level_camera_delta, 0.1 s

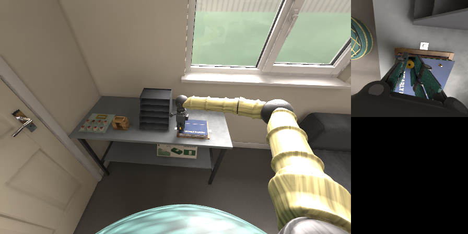R 39 744 687, 0 100 0, 28 0 96, 17. Base. Head -11 43. Camera 808, 0 68 73, 100 0 0

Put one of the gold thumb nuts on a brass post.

R500501500500522500484 B500500500
